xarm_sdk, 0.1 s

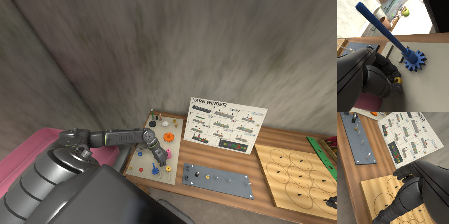R 399 -462 209, 0 0 -100, 58 82 0, 81, tips 13 -10 103, 18 89 104, 3 90 105, -11 90 102, -24 88 86. L 312 200 20, 0 0 -100, 26 97 0, 8, tips 13 -28 104, 20 -49 105, 5 -48 105, -8 -34 50, -18 -33 46. Base. Camera 122 38 700, 61 34 -72, 49 -87 0
right.set_servo_cartesian([399.3, -462.0, 208.9, -180.0, -0.2, 144.7])
right.set_gripper_position(850)
right.move_thumb(12.6, -10.5, 103.3)
right.move_index(17.7, 89.1, 104.2)
right.move_middle(3.3, 89.7, 105.3)
right.move_ring(-10.5, 90.0, 102.1)
right.move_little(-23.7, 87.9, 85.7)
left.set_servo_cartesian([311.9, 199.8, 20.2, -179.8, -0.2, 165.1])
left.set_gripper_position(86)
left.move_thumb(12.6, -27.8, 104.4)
left.move_index(20.4, -49.4, 105.3)
left.move_middle(4.9, -47.6, 104.9)
left.move_ring(-8.3, -33.5, 50.5)
left.move_little(-17.8, -33.4, 45.7)
base.move(0.0, 0.0, 0.0)

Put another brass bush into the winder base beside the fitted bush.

right.set_servo_cartesian([399.4, -462.0, 208.9, -180.0, -0.2, 144.7])
right.move_thumb(12.5, -10.3, 103.3)
right.move_index(17.8, 89.0, 104.3)
right.move_middle(3.3, 89.6, 105.3)
right.move_ring(-10.6, 89.9, 102.2)
right.move_little(-23.7, 87.8, 85.8)
left.set_servo_cartesian([312.3, 200.1, 27.9, -179.8, -0.2, 165.1])
left.set_gripper_position(0)
left.move_thumb(13.7, -40.8, 100.3)
left.move_index(18.9, -42.6, 103.1)
left.move_middle(5.3, -41.5, 102.1)
left.move_ring(-8.4, -33.6, 49.3)
left.move_little(-16.9, -34.1, 44.7)
base.move(0.1, 0.0, 0.0)
